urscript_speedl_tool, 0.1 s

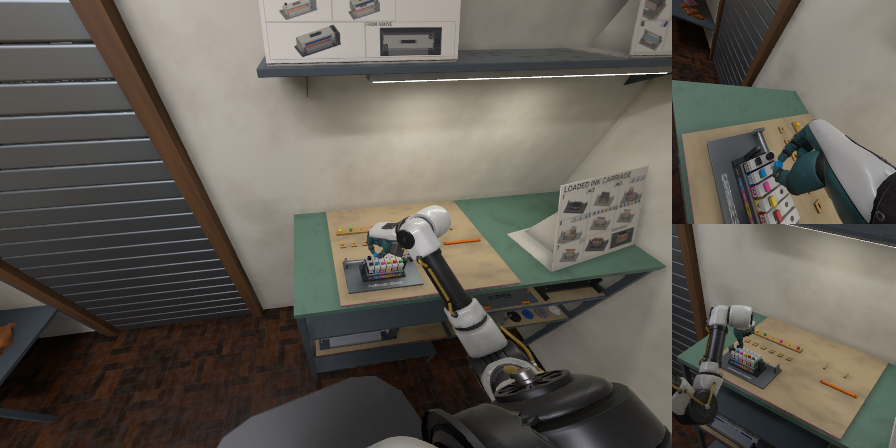R 127 548 444, -3 100 3, -73 -4 68, 1, tips 15 35 124, 16 58 125, 7 45 63, -10 43 56, -22 42 51. Base. Camera 665, 0 69 72, 100 0 0

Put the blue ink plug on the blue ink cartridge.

speedl(in_tool([0.000, 0.000, 0.000, 0.00, 0.00, 0.00]), a=5)
rq_move(255)
set_thumb([0.000, 0.000, 0.000])
set_index([0.000, 0.000, 0.000])
set_middle([0.000, 0.000, 0.000])
set_ring([0.000, 0.000, 0.000])
set_little([0.000, 0.000, 0.000])
set_base([0.000, 0.000, 0.00])
